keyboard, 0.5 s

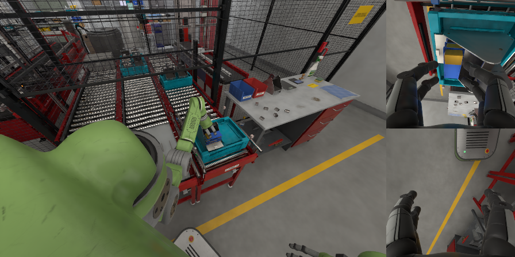R 433 689 -44, 0 100 0, -73 0 68, 126, tips 18 -74 147, 18 74 147, -18 74 147, -18 -74 147. L 111 629 578, 37 93 9, -39 7 92, 48, tips 18 32 147, 18 -32 147, -18 -32 147, -18 32 147. Base. Head 43 46. Camera 887, 0 72 70, 100 0 0

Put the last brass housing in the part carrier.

L> a81 r24 s16 k10 q25 x11 thumb 0 -6 0 index 0 6 0 middle 0 7 0 ring 0 -6 0
